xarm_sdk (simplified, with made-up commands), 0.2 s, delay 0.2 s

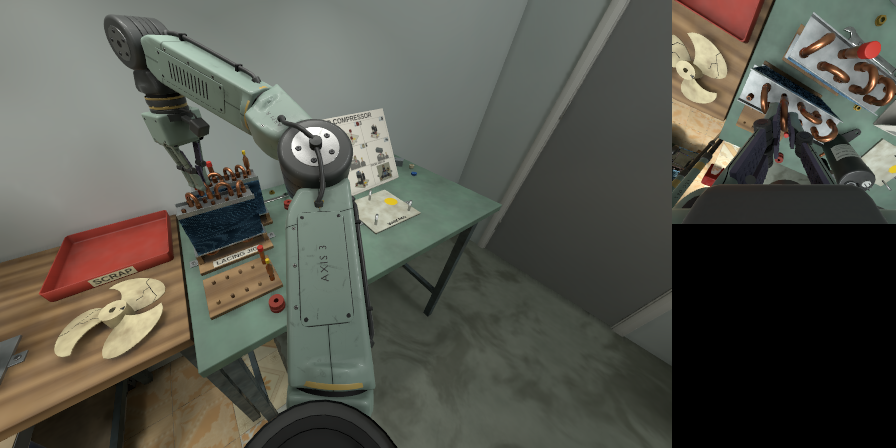R 751 230 235, 0 1 -100, 80 -60 -1, 9. Base. Head -9 39. Camera 241 -13 483, 77 -12 -63, -15 -99 0
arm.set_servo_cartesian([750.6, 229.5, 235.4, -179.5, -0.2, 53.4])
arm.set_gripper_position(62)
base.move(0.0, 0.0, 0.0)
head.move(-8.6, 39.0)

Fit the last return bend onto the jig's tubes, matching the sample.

arm.set_servo_cartesian([751.0, 229.3, 226.9, -179.3, 0.4, 53.4])
arm.set_gripper_position(54)
